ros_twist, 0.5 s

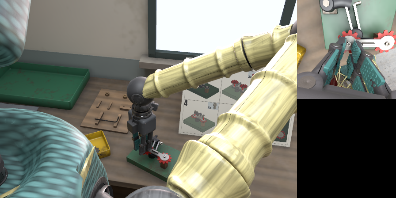R 558 -113 98, -1 0 -100, -67 -74 1, 15. Camera -182 -251 897, 77 12 -62, 15 -99 -1

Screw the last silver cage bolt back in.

twist: {linear: {x: -0.008, y: -0.019, z: -0.003}, angular: {x: 0.01, y: 0.00, z: 1.51}}
gripper: {position: 0.000}
